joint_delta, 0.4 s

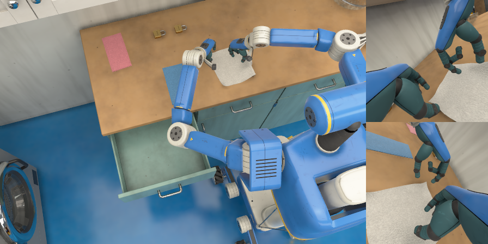R joints 81 31 -74 84 69 -65 38, 603 60 911, -15 -10 -98, 82 55 -18, 24, tips 15 20 124, 15 74 125, 6 44 74. L joints 38 47 -26 90 75 -55 -5, 657 167 910, 6 -31 -95, -81 54 -23, 24, tips 15 -20 124, 15 -74 125, 6 -44 74. Torso joints 576. Base. Camera -118 545 2302, 33 -10 -94, -29 -96 0

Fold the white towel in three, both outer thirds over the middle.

R436582526568344522791499t500500500i500499500m500500500 L550491440567250365908501t500500500i500500500m500500499 B500500500
